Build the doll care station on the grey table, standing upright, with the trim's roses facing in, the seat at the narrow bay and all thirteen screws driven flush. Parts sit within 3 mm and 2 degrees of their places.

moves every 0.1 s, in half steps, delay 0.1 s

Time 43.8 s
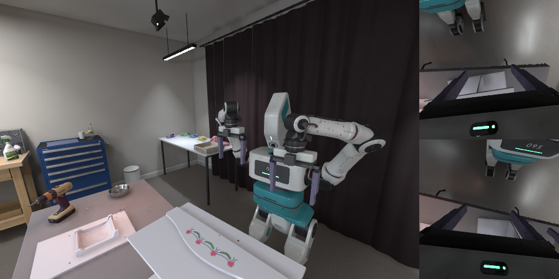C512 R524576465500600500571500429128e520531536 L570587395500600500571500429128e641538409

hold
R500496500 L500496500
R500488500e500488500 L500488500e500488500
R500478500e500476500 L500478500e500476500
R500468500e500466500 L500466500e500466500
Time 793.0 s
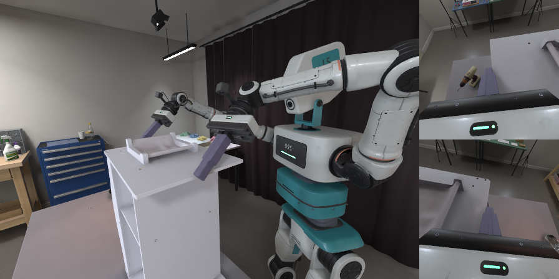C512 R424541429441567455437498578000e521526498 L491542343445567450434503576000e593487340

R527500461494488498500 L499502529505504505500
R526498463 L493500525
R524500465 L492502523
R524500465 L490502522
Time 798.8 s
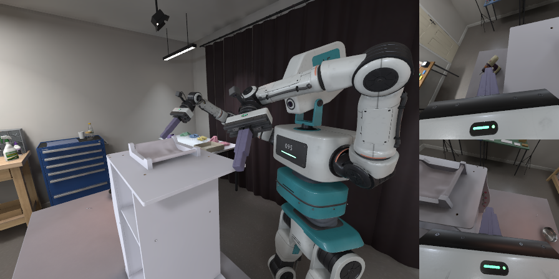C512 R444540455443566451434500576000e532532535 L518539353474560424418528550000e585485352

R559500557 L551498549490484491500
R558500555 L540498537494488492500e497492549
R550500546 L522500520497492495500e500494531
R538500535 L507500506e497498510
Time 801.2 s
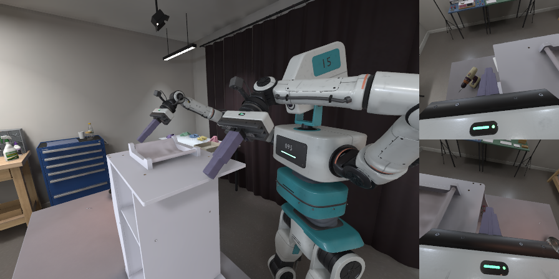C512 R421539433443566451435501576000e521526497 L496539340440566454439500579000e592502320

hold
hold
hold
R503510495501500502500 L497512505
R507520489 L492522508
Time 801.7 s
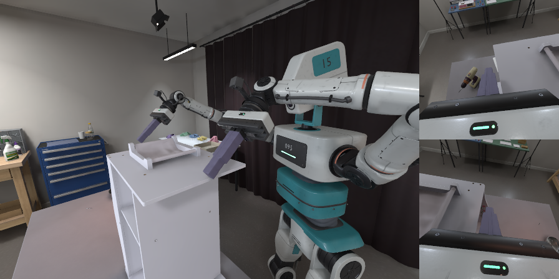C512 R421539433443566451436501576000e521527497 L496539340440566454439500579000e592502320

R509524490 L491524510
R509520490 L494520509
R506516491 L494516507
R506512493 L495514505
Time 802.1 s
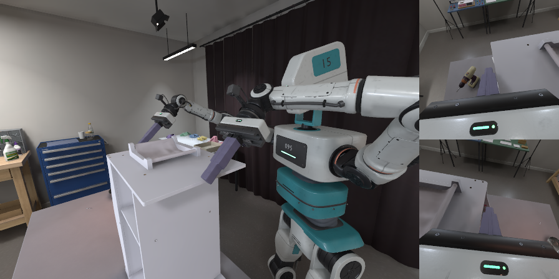C512 R423544431442566452436500577000e520530502 L495544342440566454439500579000e589503321

R503508497 L497508503
hold
hold
hold
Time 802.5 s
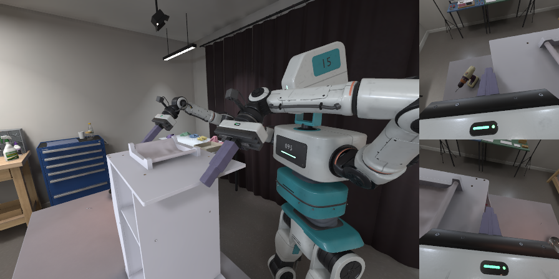C512 R424545430442566452436500576000e520530502 L494545343440566454439500579000e588503321

R501500498 L498500499
R501500496 L498500501
R503500495 L497500505
R503500495 L497500505
R503498495 L495500505
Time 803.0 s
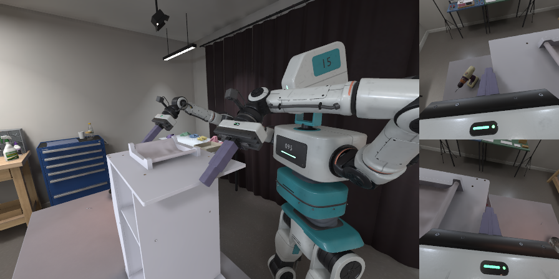C512 R424545429442566452436500576000e520530502 L494545343440566454439500579000e588503322

R504498493 L495502505
R506498493500500500500 L496502507
R506498491 L494502507
hold
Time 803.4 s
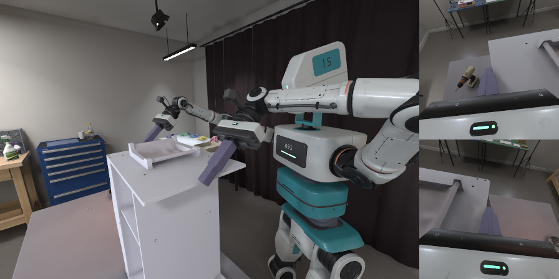C512 R424545429442566453436499577000e520530502 L493545344441566453438500579000e587503323

R506498491
L497502505502502501500
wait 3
R505498489 L497502503
L495502503
R505498487
hold
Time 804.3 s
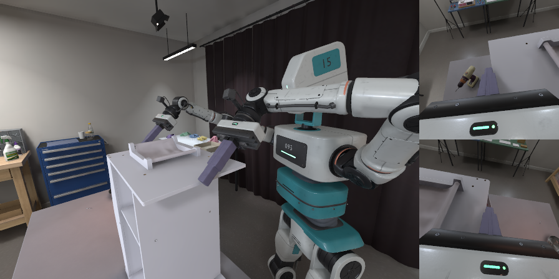C512 R424545429441566453437499577000e520530502 L493545344441566453438501579000e587503323

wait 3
R504498485 L498502501502500501500
hold
R504498485498496499500
R504498485
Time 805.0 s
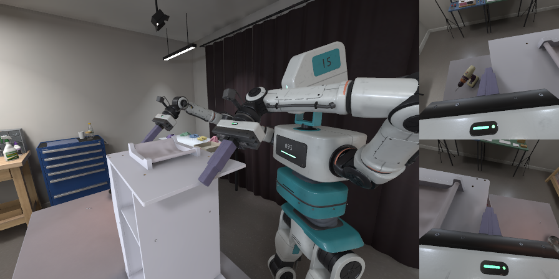C512 R424545429441566453437498577000e520530502 L493545344441566453438501578000e587503323

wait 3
L496500501
L498500501
R503498488 L498500499
R502498492 L501500498
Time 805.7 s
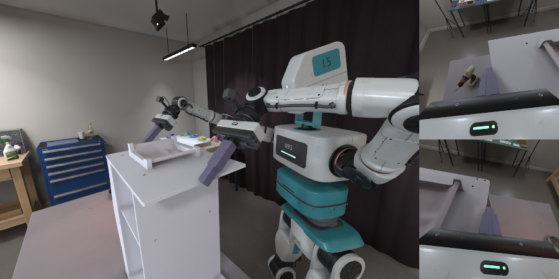C512 R424545429441566453436498577000e520530501 L493545344442566453438501578000e587503323

R502498494 L501500496
R498498499 L503500495
R497500503 L506500491
R500496516 L517496492
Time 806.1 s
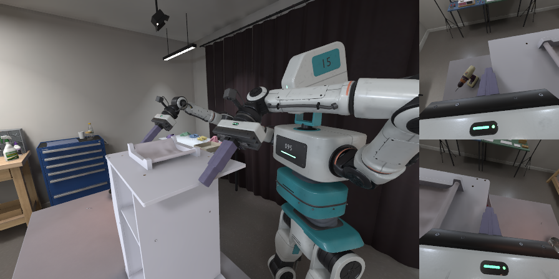C512 R424545428442566452435499576000e520530500 L494545343441566454438500579000e588503321

R508490533 L532488498
R523482547 L547480510
R541480556 L560474524
R553482559 L567478528e532484502
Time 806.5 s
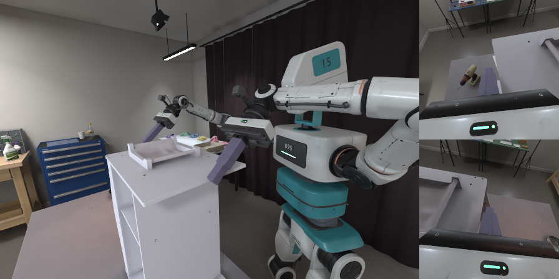C512 R427542436442566452435499576000e522530512 L502542343441566454439500579000e594503319

R555484560 L570484525e537486499
R555486560 L574492517
R558492556 L576498512e527512482
R559498557 L577500508e522518479
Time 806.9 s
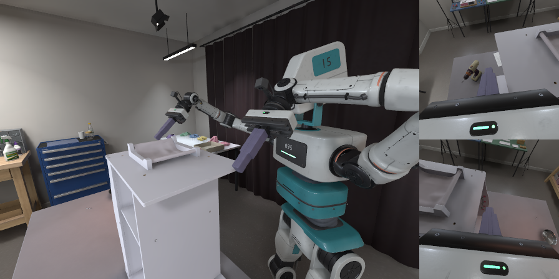C512 R437539448442565452436499576000e526530525 L515539348440566454439500579000e600501319

R558500556 L577502506
R560500557 L569500506
R560500557 L559500505
R553500551 L538502504
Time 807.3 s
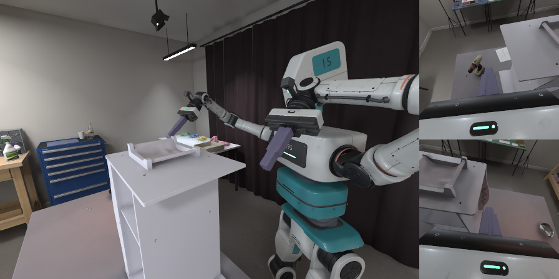C512 R451539460442565452436499577000e535533540 L532539350440566454439500579000e606504314

R543502542 L516502502
R528502528
R512502511 L498500499
hold
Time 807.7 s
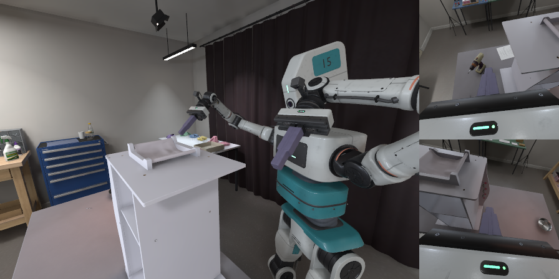C512 R460539470442565452436499576000e542536549 L537539350441566454438500579000e608505314

hold
R500500500
hold
hold
hold
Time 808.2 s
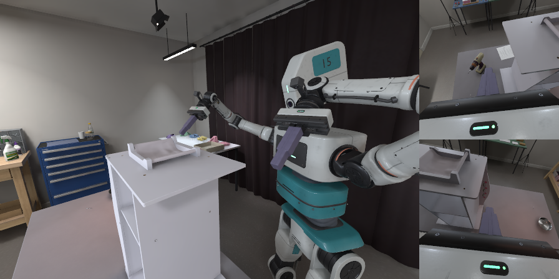C512 R460539470442566452435499576000e542536549 L537539350441566454438500579000e608505314

R471496478499498498500 L474502483
R442494454497496495500 L444506462
R417498431498496493500 L418514443
R405498419497498495500 L406514434
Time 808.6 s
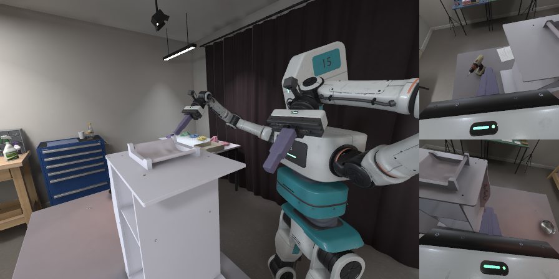C512 R449538461446567449434503575000e533533538 L526541343441567454438500579000e605509311

R405500413 L402508433
R407504414 L402502441
R417504416 L412494481e460488518
R427504425503504505500 L427484524
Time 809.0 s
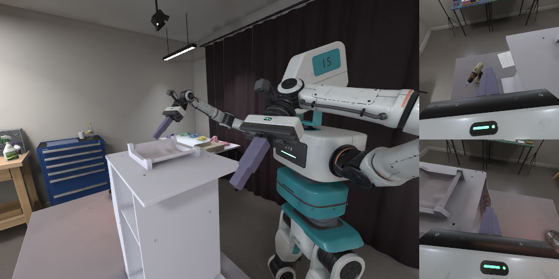C512 R432539444447567448433505574000e524530519 L508542332442567454438500578000e599513310

R445500442504506507500 L445480544
R462498457502506509500 L462486542
R479496476 L481494524
R491498494
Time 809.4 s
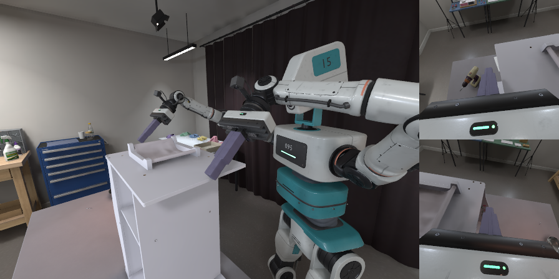C512 R421539432443566451435501576000e520527497 L497539339441566454438500579000e589507318

hold
hold
hold
hold
hold
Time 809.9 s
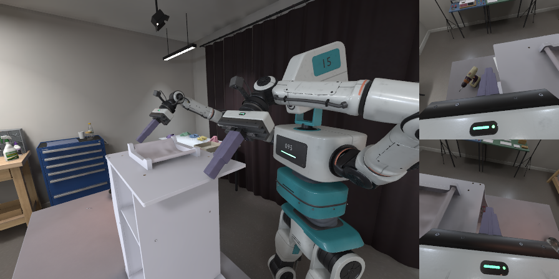C512 R421539432443566451435500576000e520527495 L497539340441566454438500579000e589506318

R505510495 L495510505
R509520490 L492520508
R509522490 L489524510498500499500
R508518492502498501500 L491520510
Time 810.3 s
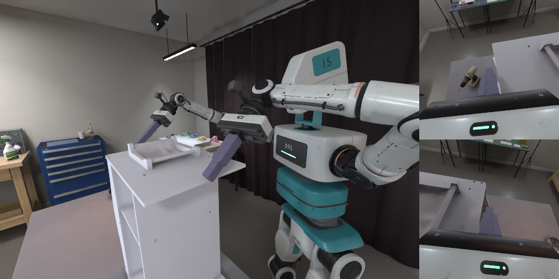C512 R422542431443566451435500576000e520529499 L495542341441566453438500579000e587507319

R508516494 L494518509
R506512493500500500500 L494514507
R503506497
R501502498
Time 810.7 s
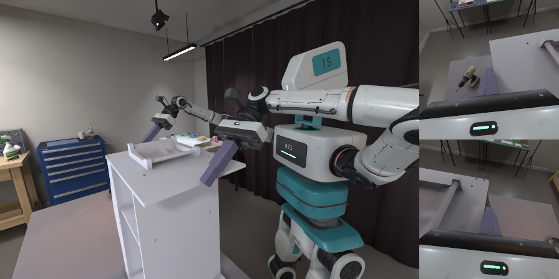C512 R424545429443566451435500576000e520530501 L494545343441566453438501579000e585507319

hold
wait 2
R502500499 L499498502
R503500497 L497498503
R503500495 L497500505
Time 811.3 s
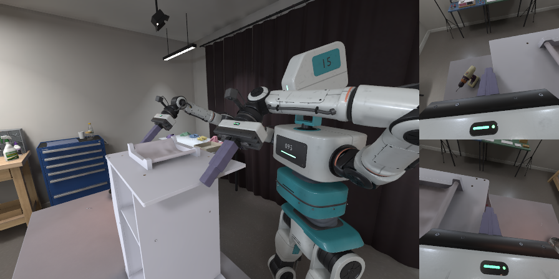C512 R424545429443566451435500576000e520530501 L494545343441566453438501579000e585507320

R503500495 L496502507
R505500495 L496500507
R506500493 L494500507
R506500491 L494500507
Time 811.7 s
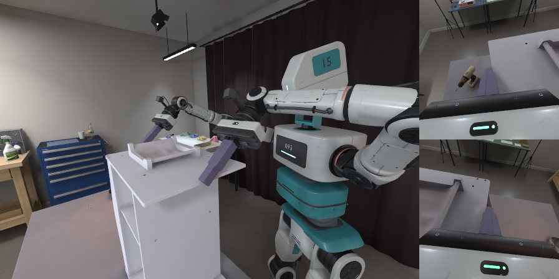C512 R424545429442566452436499577000e520530501 L493545344442566453438501578000e584507321

hold
L494502507501502502500
hold
hold
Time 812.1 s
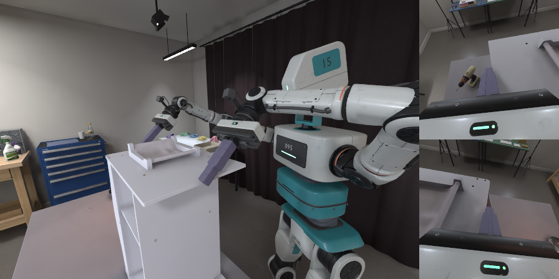C512 R424545429442566452436499577000e520530501 L493545344442566452437501578000e584506321

R506500493 L496502507
R507500496 L496502509
hold
L494502507502504501500
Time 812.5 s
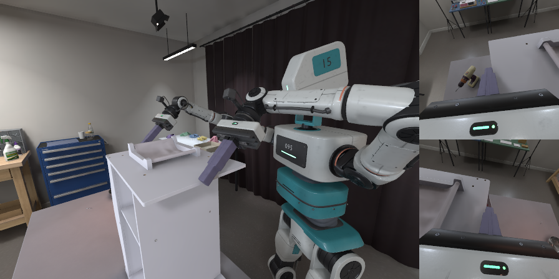C512 R424545429442566452436499577000e520530502 L493545344441565452437501578000e584506321

hold
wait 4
R505500495 L497502505
R503500497 L499502504
R501500498 L499502502
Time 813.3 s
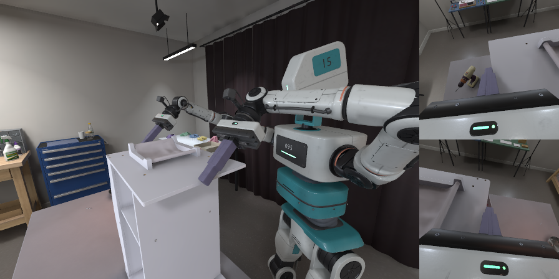C512 R425545429442566452436499577000e520530502 L493545344441566453438501578000e584507320

R500500500 L502502501
R497500503 L505502497
R495498511 L510500494
R504492526 L528490497
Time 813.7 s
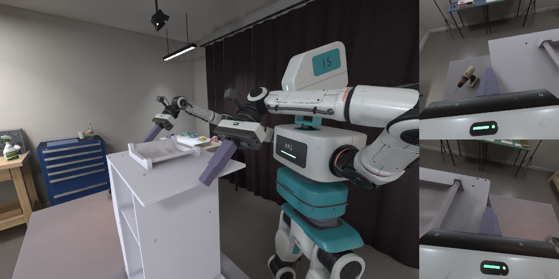C512 R424545430443566451435500576000e520530502 L494545343441566454439500579000e585507319

R514486541 L548482506
R534480552 L564476525
R549480558 L571476537
R555482560 L578480535e532480504
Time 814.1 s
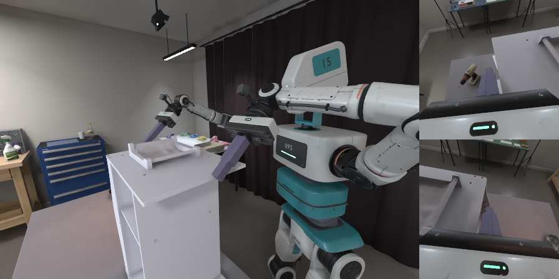C512 R429542439442566451435500576000e522530515 L505541346440566454439500579000e591506318

R555484558 L584488528e537482501
R558490556 L588494521e538490496
R559496557 L587500517e537494493
R559500557 L587502517e539496494
